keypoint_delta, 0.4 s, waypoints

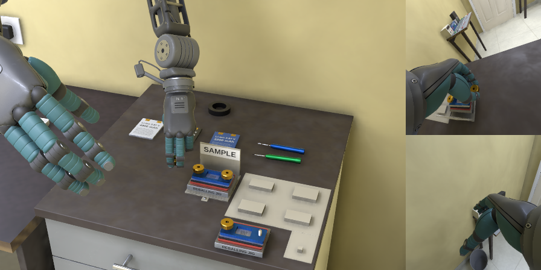R -112 304 485, 68 72 11, 25 -10 -96, 96, tips 15 -12 123, 21 106 124, 4 106 125, -13 107 122. L -63 677 995, 0 100 0, -9 0 100, 16, tips 15 -31 124, 24 -62 126, 6 -62 125, -10 -43 56. Base. Camera 1547, 0 53 85, 100 1 0

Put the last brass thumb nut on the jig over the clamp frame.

R500500500 L530488464492500483505500517t502486496i499507498m500507497r500500500 B500500500
